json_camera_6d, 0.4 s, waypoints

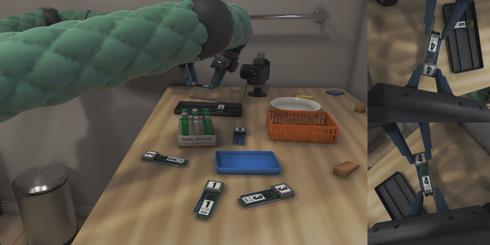R 114 -141 1132, -33 77 55, 54 -32 78, 28. L 31 -158 1180, 30 94 18, -54 32 -78, 34. Base. Camera 359, -2 -93 -37
{"right": {"position": [0.114, -0.141, 1.132], "rotation": [-0.771, -0.555, 0.311, 0.544, -0.321, 0.775], "gripper": 0.028}, "left": {"position": [0.031, -0.158, 1.180], "rotation": [0.783, -0.141, -0.606, -0.542, 0.322, -0.776], "gripper": 0.034}, "base": [0.000, 0.000, 0.000]}

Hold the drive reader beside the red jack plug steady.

{"right": {"position": [0.117, -0.167, 1.098], "rotation": [-0.839, -0.504, 0.205, 0.414, -0.346, 0.842], "gripper": 0.048}, "left": {"position": [0.033, -0.158, 1.181], "rotation": [0.794, -0.148, -0.590, -0.524, 0.326, -0.787], "gripper": 0.000}, "base": [0.000, 0.000, 0.000]}
